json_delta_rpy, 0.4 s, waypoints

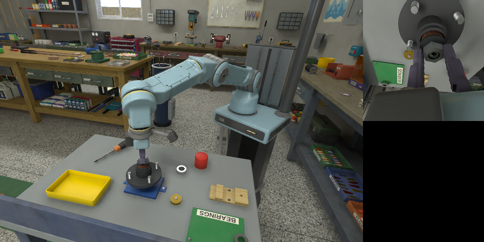R 774 60 128, 0 -1 -100, -54 -84 1, 26. Camera 1024 470 505, -63 -63 -46, -72 70 3

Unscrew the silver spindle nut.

{"arm": {"position": {"x": 0.1, "y": 1.0, "z": -0.2}, "rotation": {"roll": 0.1, "pitch": -0.1, "yaw": 0.1}, "grip": 0.00}}
